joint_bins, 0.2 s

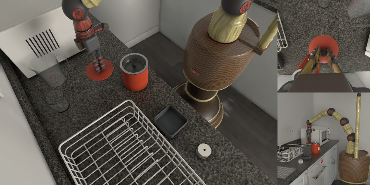R joints 19 31 16 71 0 63 -15, 686 -226 1057, -2 0 -100, -7 -100 0, 26. Torso joints 246. Base. Camera 888 324 1666, -33 -43 -84, -75 66 -4

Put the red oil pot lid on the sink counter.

128 136 134 128 128 114 128 39 128 128 128 128
